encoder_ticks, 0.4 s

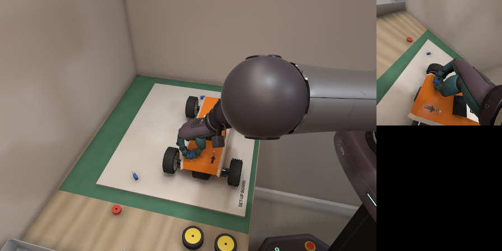R joints -12 74 -52 118 144 54 -112, 459 -218 115, 4 -1 -100, 93 -37 5, 5, tips 15 35 124, 23 55 126, 6 56 125, -10 43 56, -22 42 50. Torso joints 855. Base. Camera 497 334 759, -4 -72 -69, -100 8 -2
1908,2892,1458,3390,3684,2664,768,5,15,35,124,23,55,126,6,56,125,-10,43,56,-22,42,50,855,0,0,2048

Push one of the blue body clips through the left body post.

1920,2896,1455,3386,3678,2672,766,0,16,51,118,21,45,122,5,49,122,-10,43,56,-22,42,50,855,0,0,2048
